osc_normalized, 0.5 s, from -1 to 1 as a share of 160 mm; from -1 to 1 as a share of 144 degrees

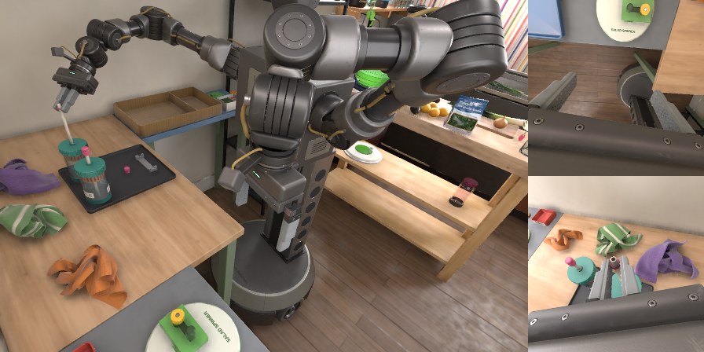R 655 -328 263, 63 52 -58, 63 -78 0, 14. L 460 402 340, 0 0 -100, 0 -100 0, 110. Base. Camera 702 651 698, -54 -58 -61, -79 60 13

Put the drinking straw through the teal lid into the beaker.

[-0.006, 0.000, -0.423, -0.001, -0.003, 0.000, 1.00, 0.000, 0.000, 0.000, 0.000, 0.000, 0.000, -1.00, 0.000, 0.000, 0.000]
